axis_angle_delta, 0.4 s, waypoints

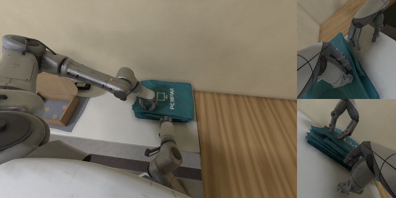R 423 54 39, 38 10 -92, 89 24 39, 58, tips 13 14 134, 25 88 136, 6 88 135, -11 89 131. L 499 169 83, 0 0 -100, -24 97 0, 11, tips 16 -37 135, 24 -64 136, 7 -64 135, -11 -65 132. Base. Head 20 53. Camera 124 28 695, 57 21 -80, 35 -94 0

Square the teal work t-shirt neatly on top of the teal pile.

right position: 0.2 0.6 0.0; rotation: -0.03 0.05 -1.00 1.9; gripper: 5.9; thumb: 0.0 0.0 0.0; index: 0.0 0.0 0.0; middle: 0.0 0.0 0.0; ring: 0.0 0.0 0.0
left position: 0.0 0.1 -1.7; rotation: -0.25 -0.97 -0.03 0.1; gripper: 1.1; thumb: 0.0 0.0 -0.1; index: 0.0 0.0 0.0; middle: 0.0 -0.1 0.0; ring: 0.0 0.0 0.0
base: 0.0 0.0 0.0
head: 0.1 0.0
